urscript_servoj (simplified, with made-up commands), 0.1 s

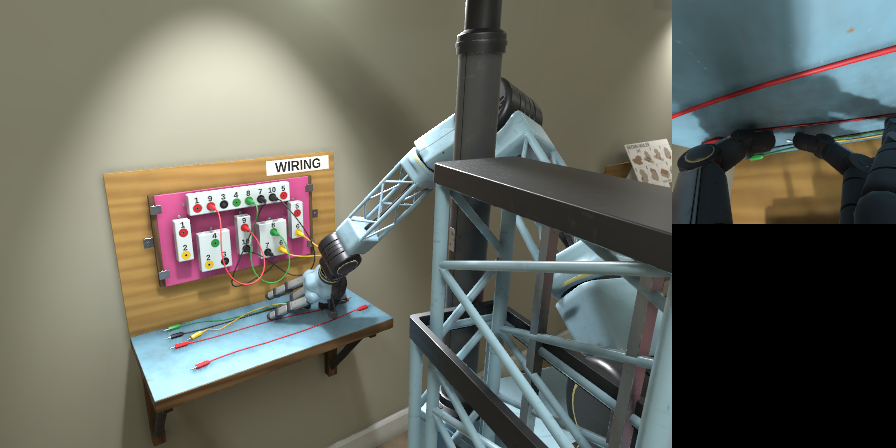R joints -79 48 35 102 -107 24 17, -139 820 749, -9 62 -78, -99 1 12, 20, tips 0 -23 157, 30 125 156, 0 21 160, -30 125 157. Torso joints 337. Base. Camera -418 -308 1342, 28 91 -29, 95 -30 -1
servoj([-1.3752, 0.8434, 0.6141, 1.7845, -1.8589, 0.4173, 0.2968])
rq_move(221)
set_thumb([0.000, -0.023, 0.157])
set_index([0.030, 0.125, 0.156])
set_middle([0.000, 0.021, 0.160])
set_ring([-0.030, 0.125, 0.157])
set_torso([0.337])
set_base([0.000, 0.000, 0.0000])

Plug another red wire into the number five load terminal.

servoj([-1.4026, 0.8247, 0.6229, 1.8284, -1.8465, 0.5497, 0.4596])
rq_move(219)
set_thumb([0.000, -0.023, 0.158])
set_index([0.030, 0.125, 0.157])
